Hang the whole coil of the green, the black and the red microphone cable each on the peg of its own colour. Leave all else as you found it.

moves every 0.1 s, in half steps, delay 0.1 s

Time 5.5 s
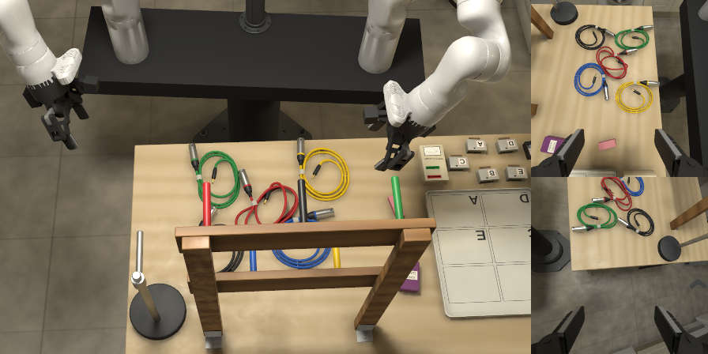C563 R408800427529591471495471404085e403694519 L560799421461592497492500600086e594699497

hold
E509490
E531468
E553445
E561436
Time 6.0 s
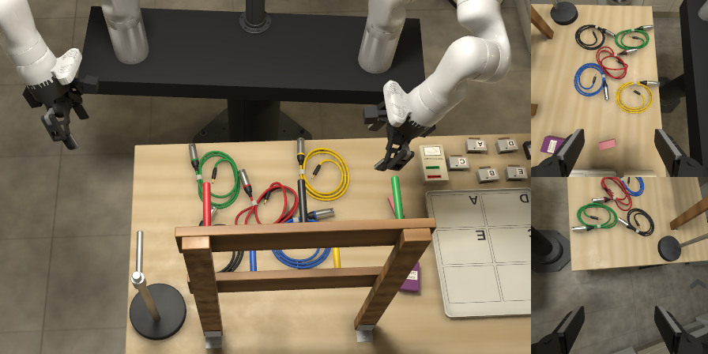C563 R408800427529591471495471404085e403694519 L560799421461592497492500600086e594699497

E548449
hold
hold
hold
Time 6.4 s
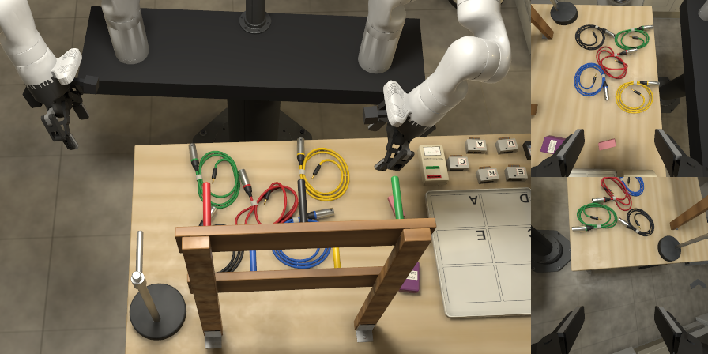C563 R408800427529591471495471404085e403694519 L560799421461592497492500600086e594699497

hold
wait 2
L478510500500496500460
L452520498500490500460
L426528499500486498460
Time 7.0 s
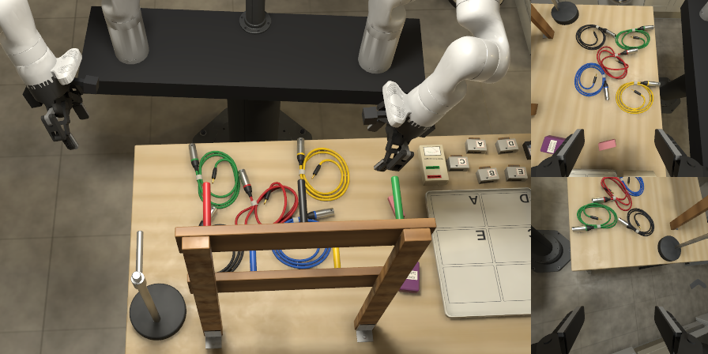C563 R408800427529591471495471404085e403694519 L557801421461592497490499599086e593699496

L413534498500484498500
L403538499500484498500
L403540499500482498460
L401538499498480498471
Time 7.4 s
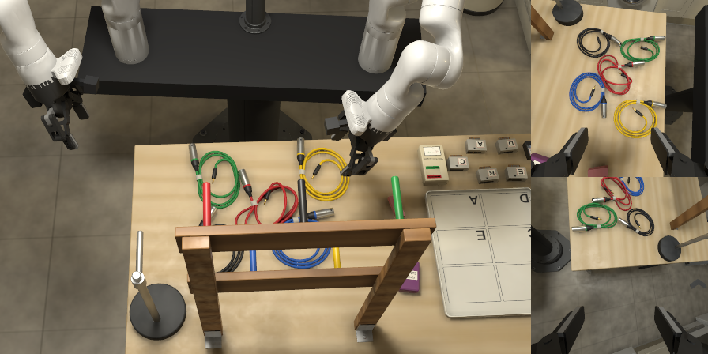C563 R408800427529591471495471404085e403694519 L541807420463593494480499598072e588699494

L401538499498480498500
L403538497498482498500
L403540499500482498500
L401540499500482498500
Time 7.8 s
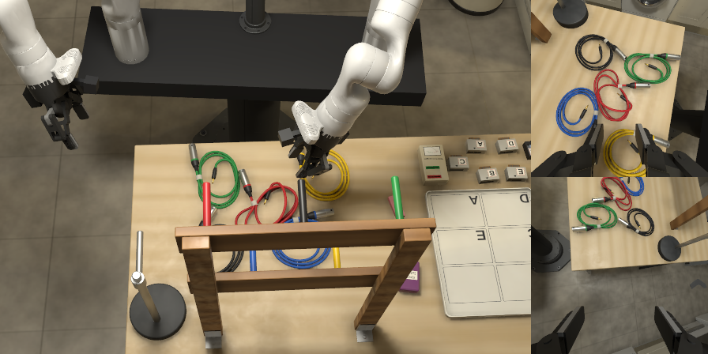C563 R408800427529591471495471404085e403694519 L519816419465593488466499594043e578701488

L401540497498482498500
L407546496498482498500
L411552496498482498500
L425566493498482498500
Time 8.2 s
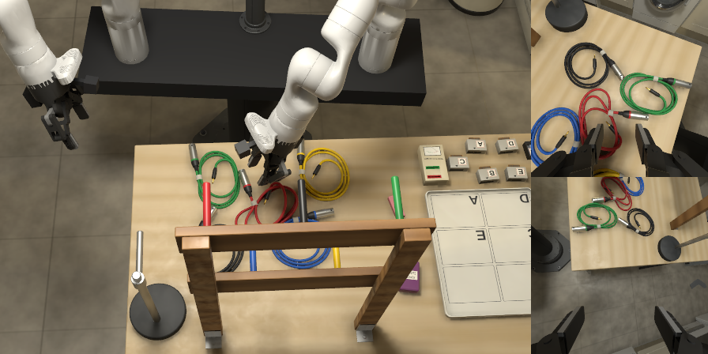C563 R408800427529591471495471404085e403694519 L498825419468594484453499588043e564705481

L439576489500486498500
L463570487500490498500
L479552492498494500500
L491526495498496500500
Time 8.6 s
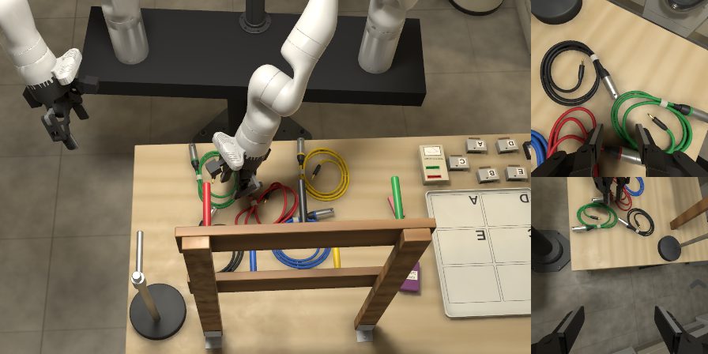C563 R408800426529591471495471404085e403694519 L485840416472594482444499583043e548713474

hold
hold
hold
L500502500
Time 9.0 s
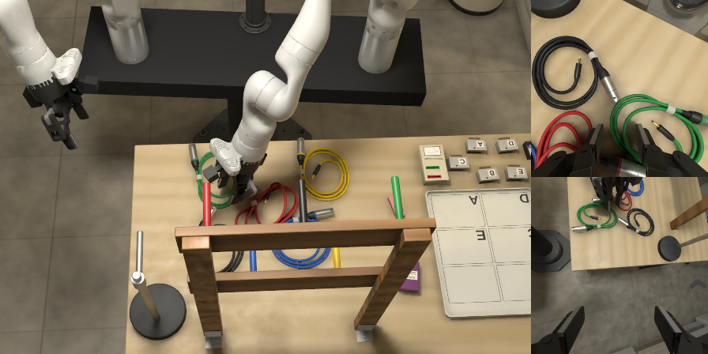C563 R408800427529591471495471404085e403694519 L484844416472594481443500582043e546715473

L500504500
L500510500
L500512500498500502500
L500512502
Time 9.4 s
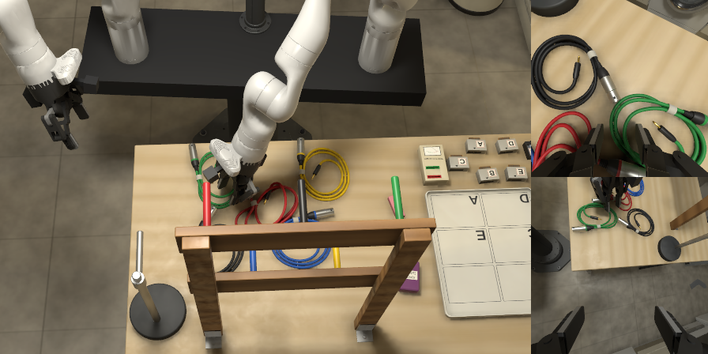C563 R408800426529591471495471404085e403694519 L484845416472594480443500582043e545715472

L500512502500500500500
L498512500
L500510500
L500510500
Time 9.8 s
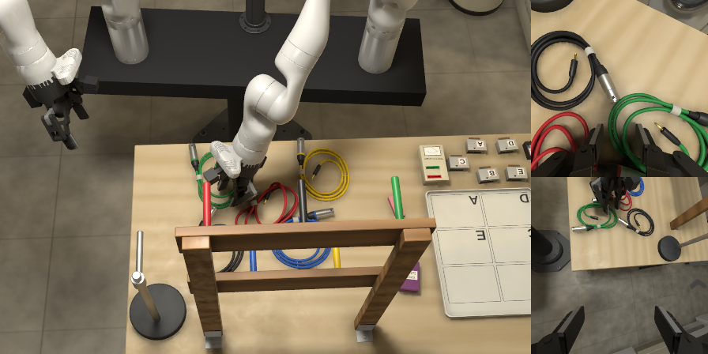C563 R408800427529591471495471404085e403694519 L484848416472594480443500582043e545716472

L500512500
L500512500
L500510500
L500510500
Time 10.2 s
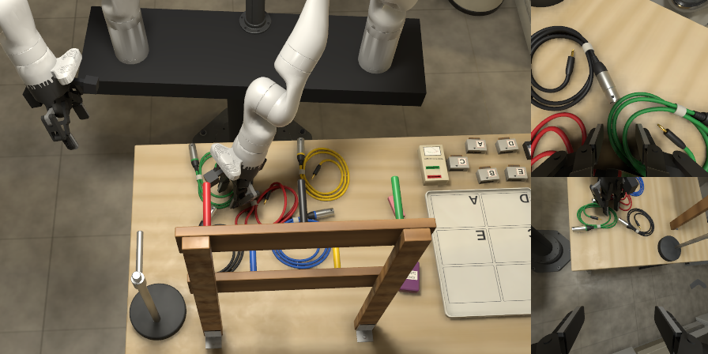C563 R408800427529591471495471404085e403694519 L484850416472594480443500582043e544717470

L500512500
L500500500
hold
hold
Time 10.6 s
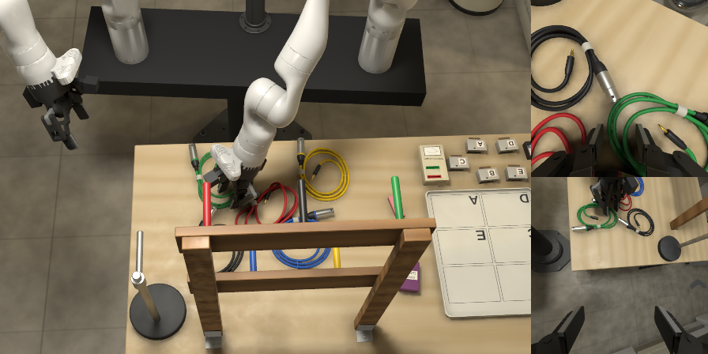C563 R408800426529591471495471404085e403694519 L484850416472594480443500582043e544718470

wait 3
L500500500500500500460
L500500500500500500460
L500498500500500500460
hold
L500498500500500500462
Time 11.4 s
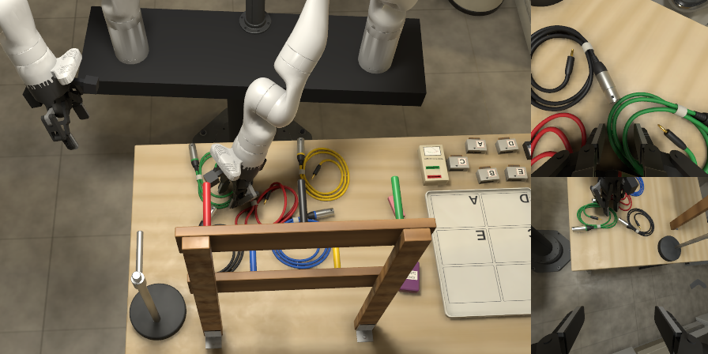C563 R408800427529591471495471404085e403694519 L484850416472594480443500582033e544718470

hold
hold
hold
hold
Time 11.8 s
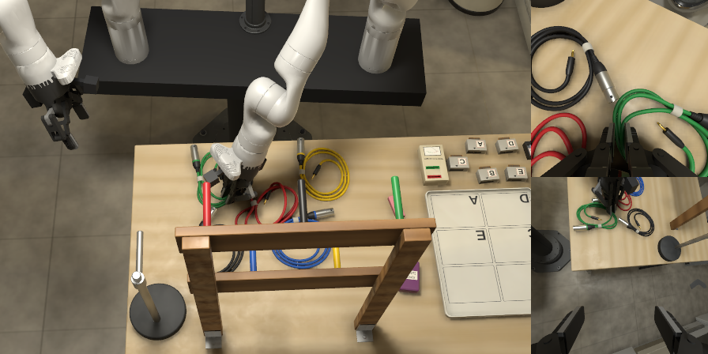C563 R408800427529591471495471404085e403694519 L484850416472594480443500582012e544717470

L500480502
L496456504498502498500
L487428509491504495500
L480416518489506491500
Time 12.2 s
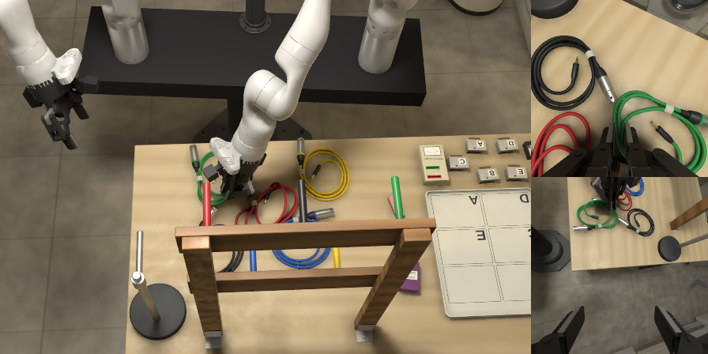C563 R408800426529591471495471404085e403694519 L483841417473594478444503583012e545713476

L476404522485506489500
L476402522485508489500
L480400522483510489500
L491398515481510490500
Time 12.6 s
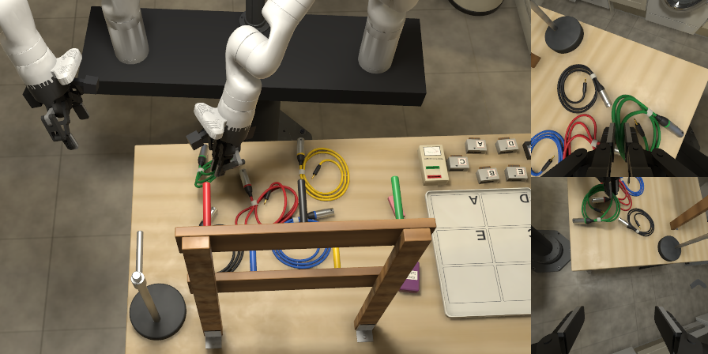C563 R408800426529591471495471404085e403694519 L478822421477593471449514585011e544707489

L507396507481510490500
L524398496481510490500
L539408486481510490500
L552414479481510492500
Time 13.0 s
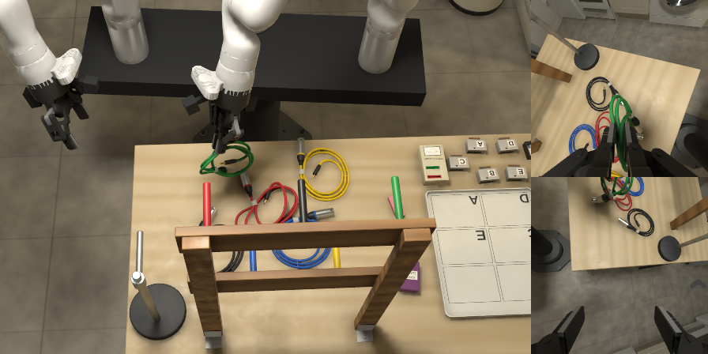C563 R408800427529591471495471404085e403694519 L483798422482589458459532585010e552699505

L562420474483510491500
L568426472483510491500
L566428470483512493500
L570426470483512493500
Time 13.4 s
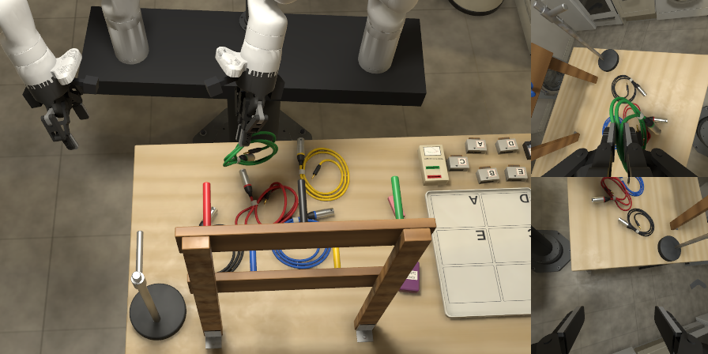C563 R408800427529591471495471404085e403694519 L497781416482583448468545583010e564695513

L570426472485510493500
L568428472484510495500
L568426470484510495500
L568426470484510495500
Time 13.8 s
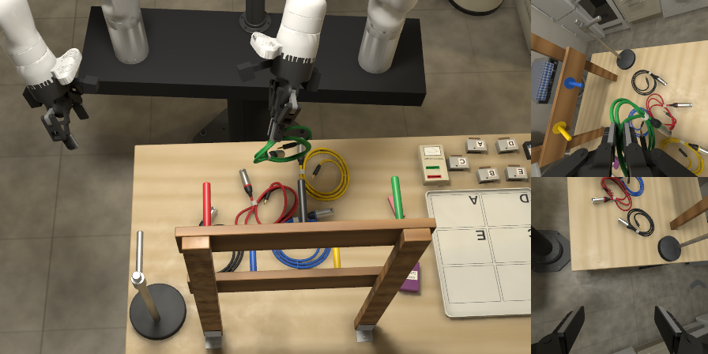C563 R408800427529591471495471404085e403694519 L510767410481578440476555580010e571693519

L566426470482510496500
L568426470482510496500
L566428472482510496500
L566428472484510495500
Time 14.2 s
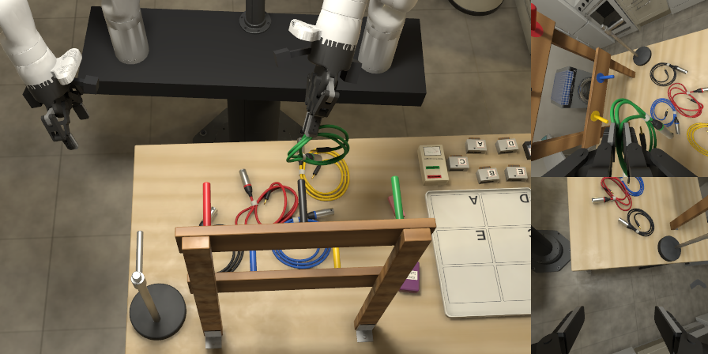C563 R408800427529591471495471404085e403694519 L527748403478569431485567572010e580692528

L561432468484510497500
L557432465484508497500
L555430461486508497500
L552428457486508497500
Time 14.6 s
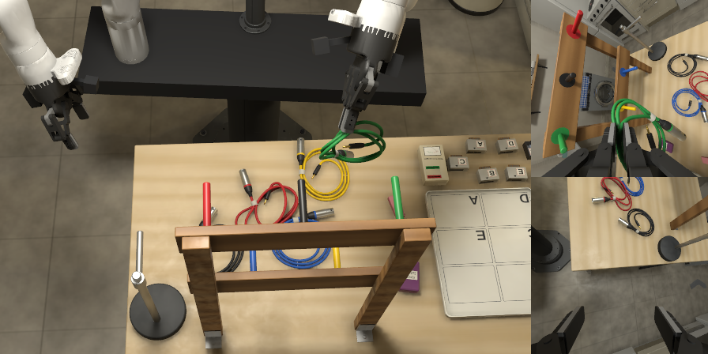C563 R408800427529591471495471404085e403694519 L539735396475562426491575566009e581692531

L548432452486508497500
L540436450488506499500
L532446459490506501500
L522462472492504501500
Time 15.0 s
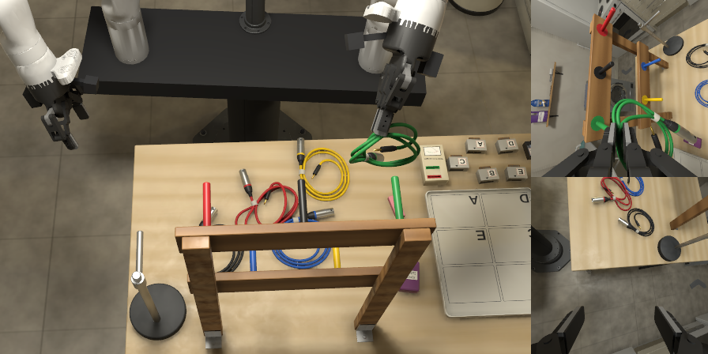C563 R408800427529591471495471404085e403694519 L549719385471555422496581559009e578693524

L512480481
hold
hold
hold
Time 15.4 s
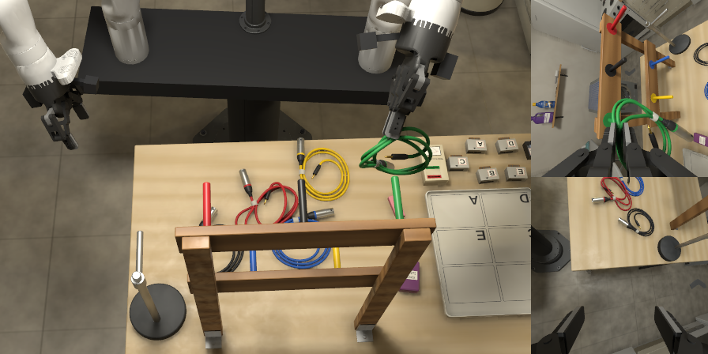C563 R408800427529591471495471404085e403694519 L551716383471554421496582557009e577693522

hold
hold
hold
hold
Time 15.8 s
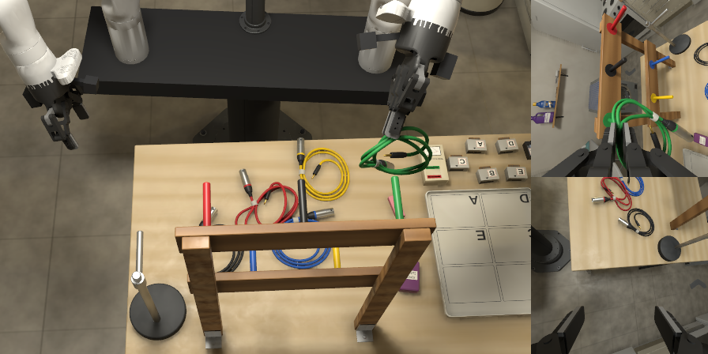C563 R408800427529591471495471404085e403694519 L551716383471554421496582557009e577693523

hold
hold
hold
hold
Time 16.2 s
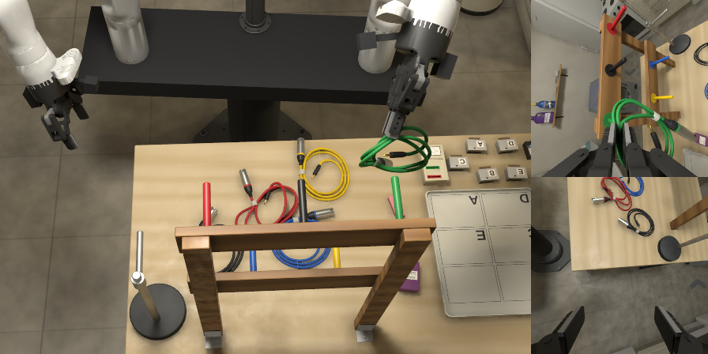C563 R408800427529591471495471404085e403694519 L551716383471554421496582557009e578693523

hold
hold
L502500476500502498500
L504500451e475506448
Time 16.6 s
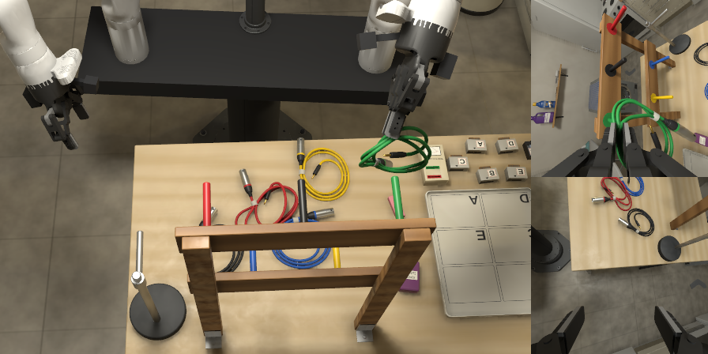C563 R408800427529591471495471404085e403694519 L551716381471554421496582557009e577693521

L504506435
L500502436
L508502433
L511510439
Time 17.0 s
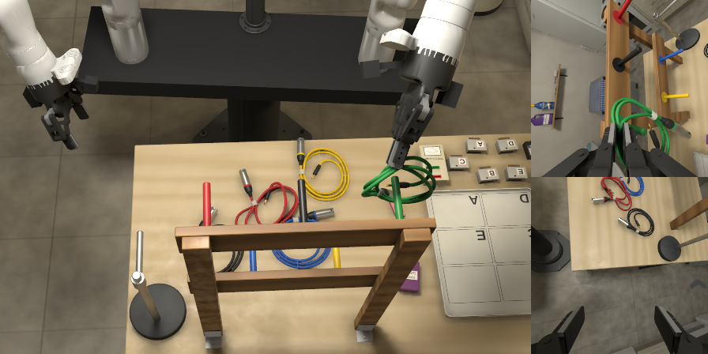C563 R408800427529591471495471404085e403694519 L552717369471555421497582558009e572695509

L522518458
L534526479
L535528491
L524528498500500500531
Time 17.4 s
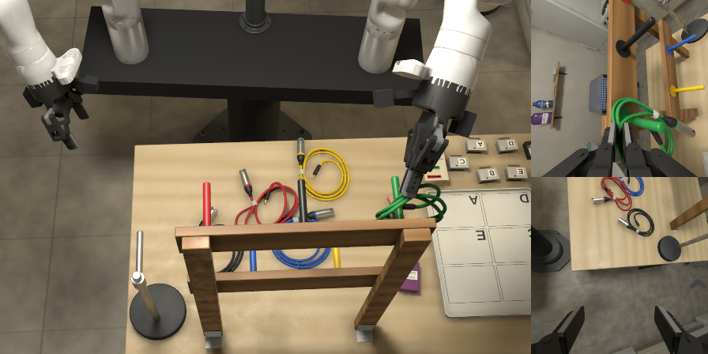C563 R408800427529591471495471404085e403694519 L558722361471554421497582557009e572697500

L512520501
L508510501
L500506502
L498504500
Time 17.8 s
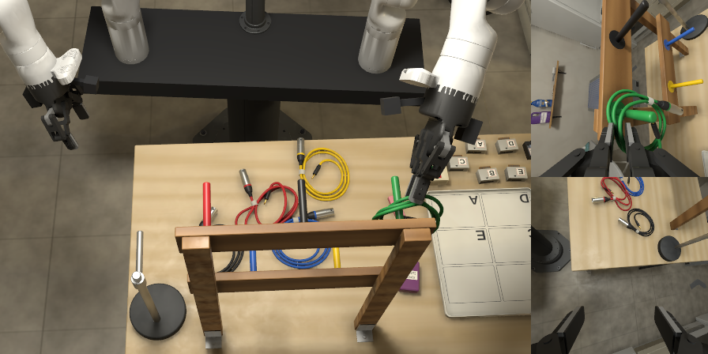C563 R408800427529591471495471404085e403694519 L560725361471554421497582557020e573697500

hold
hold
hold
hold
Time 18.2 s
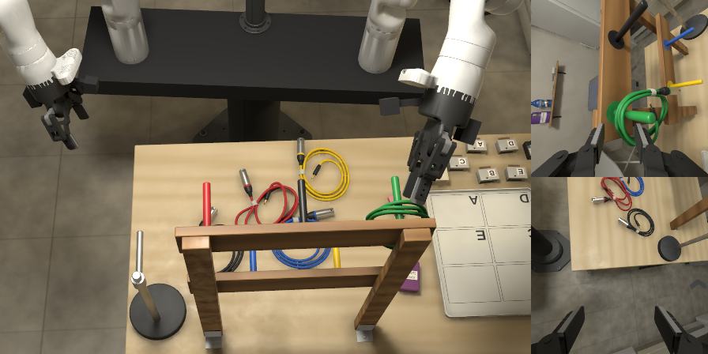C563 R408800427529591471495471404085e403694519 L560725361471554421497582557040e573697500

hold
hold
hold
hold
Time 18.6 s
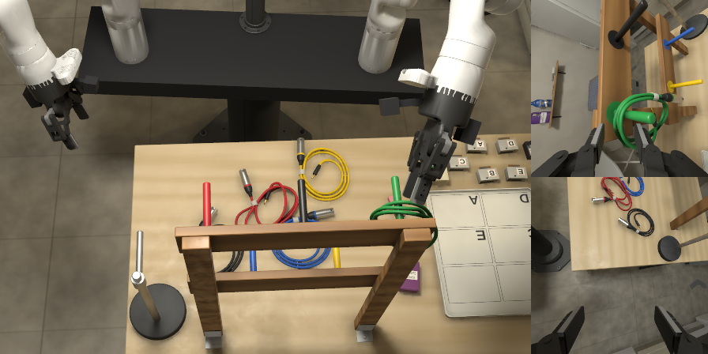C563 R408800427529591471495471404085e403694519 L560725361471554421497582557040e573697500

hold
hold
hold
hold
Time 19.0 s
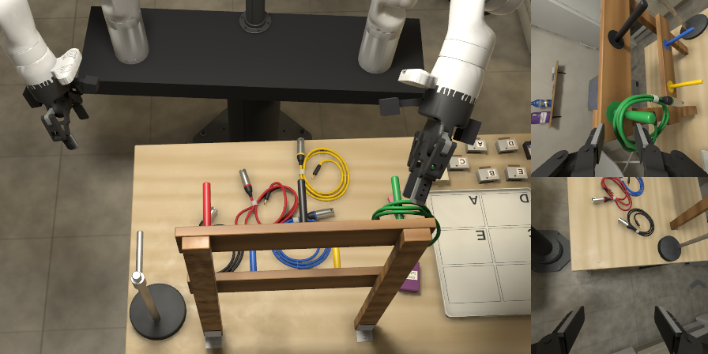C563 R408800427529591471495471404085e403694519 L560726361471554421497582557040e573697500

hold
hold
hold
hold
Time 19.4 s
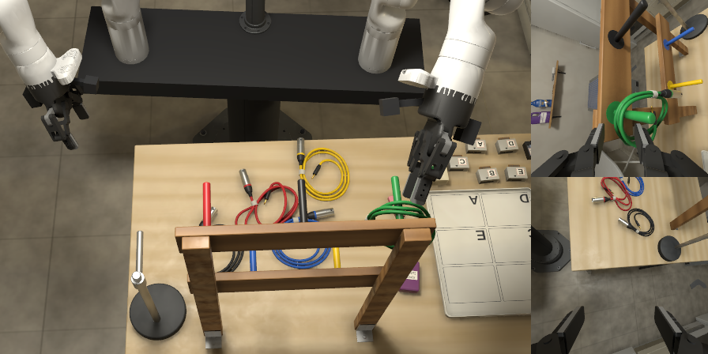C563 R408800427529591471495471404085e403694519 L560726361471554421497582557040e573697500

hold
hold
hold
hold
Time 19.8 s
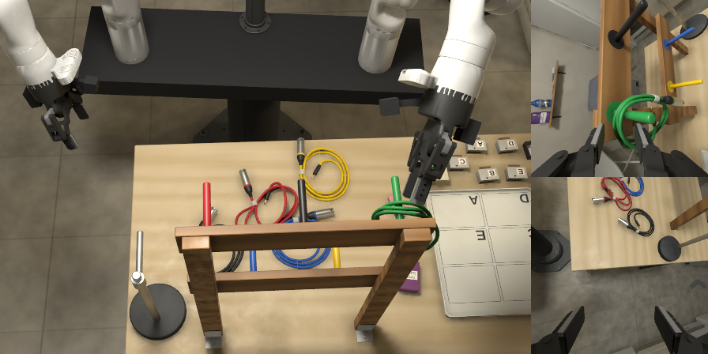C563 R408800427529591471495471404085e403694519 L560725361471554421497582557040e573697500

hold
hold
hold
hold
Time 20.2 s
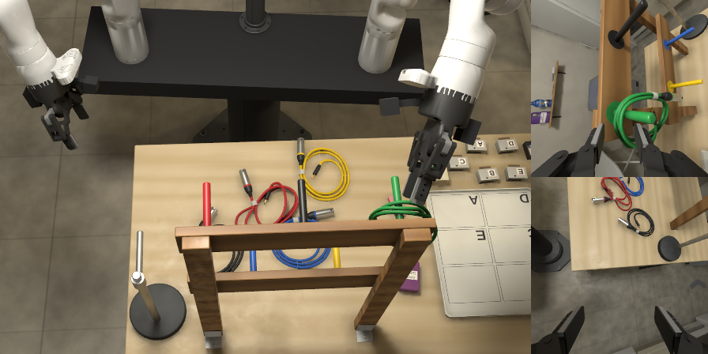C563 R408800427529591471495471404085e403694519 L560725361471554421497582557040e573697500

hold
hold
hold
hold
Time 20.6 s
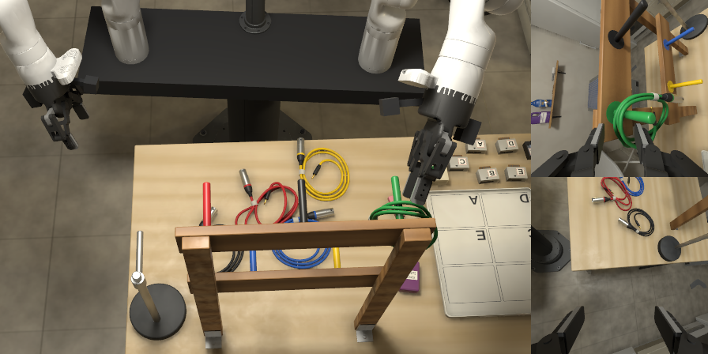C563 R408800427529591471495471404085e403694519 L560725361471554421497582557040e573697500

hold
hold
hold
hold
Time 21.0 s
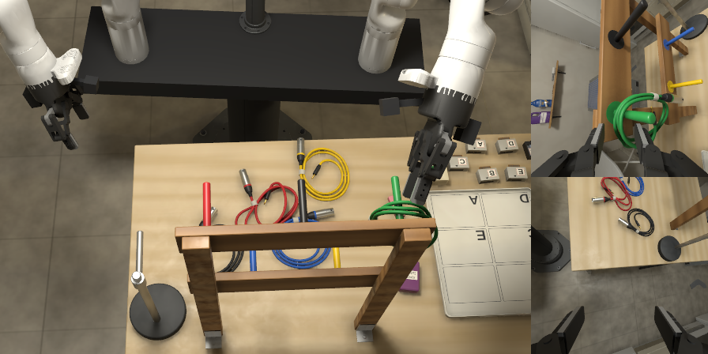C563 R408800427529591471495471404085e403694519 L560725361471554421497582557040e573697500

hold
R519508484502506498460 L505492514
R537518469504514496460 L511482531
R556528455506520495460e504506455 L515472551
R565532446508526495500e519508444 L512476565
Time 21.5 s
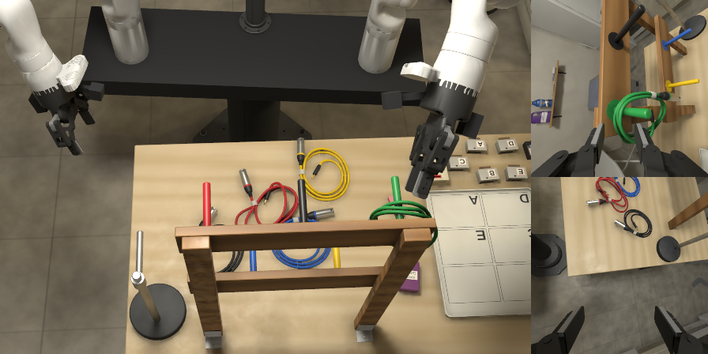C563 R413802423530591471490473404085e402694516 L561723364471554421497582557040e574696503

R575536441507528493460e530512437 L507486574
R573534441505528493470e542514436 L499498574500500500500
R573534439508526495500e548516435 L493504561
R573536439508526495500e544520436 L498502544
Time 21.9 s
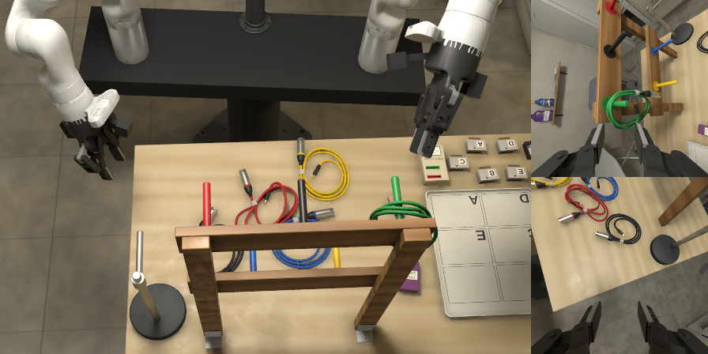C563 R430810409528591471467481408045e411698498 L562720381471554421497582557040e578693523

R573538437505528493500 L498502524
R575536437505530493500 L499500510
R577536437507530493500
R577538439507528493500
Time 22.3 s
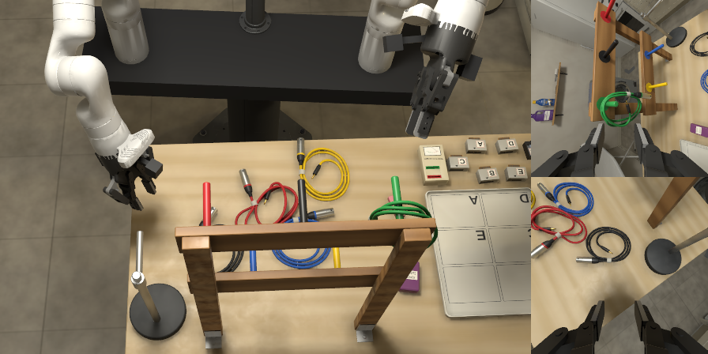C563 R444817397526592471449487415040e418703487 L562721386471554421497582557040e579692526

R571544437505526493500
R567550436505526493500
R555560437505524493500
R543570442504520496500
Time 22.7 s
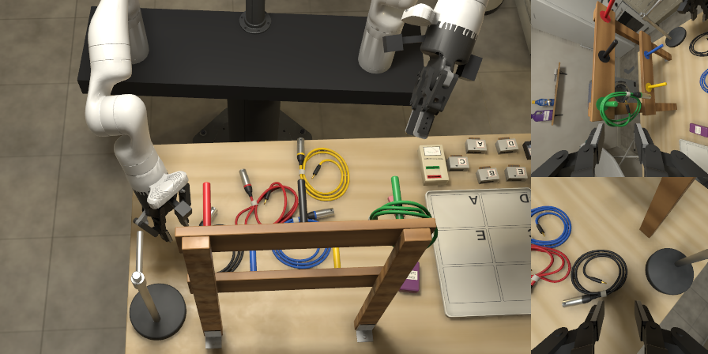C563 R460827383525592471432496427040e429712472 L562721386471554421497582557040e579692526

R526566453502516496500
R517552466502510496500
R506528479
R501510492
